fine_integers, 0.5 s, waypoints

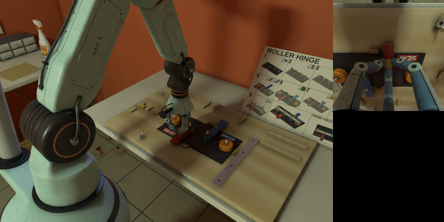R 380 -22 71, 0 0 -100, 53 85 0, 13, tips 0 -15 146, 13 7 146, -12 7 146. Base. Camera -188 -453 650, 62 54 -57, 64 -77 -4
37952,-2206,7119,8642,30200,-51,1269,0,-1459,14609,1268,726,14605,-1194,698,14617,0,0,0

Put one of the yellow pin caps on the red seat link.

37960,-2204,6521,8641,30200,-52,33,0,-450,14154,47,-46,13904,22,-80,13915,-20,13,0
